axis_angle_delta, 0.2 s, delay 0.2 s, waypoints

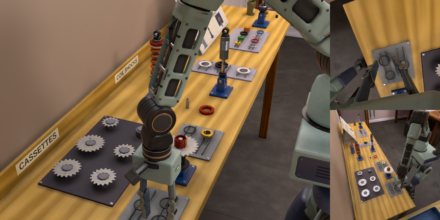R 378 238 39, 0 -1 -100, 100 -2 0, 49. Base. Camera 68 949 806, 32 -79 -53, -93 -38 0

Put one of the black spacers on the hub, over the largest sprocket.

position: -0.2 -0.1 -1.2; rotation: 0.53 -0.50 -0.68 0.3
base: 0.0 0.0 0.0
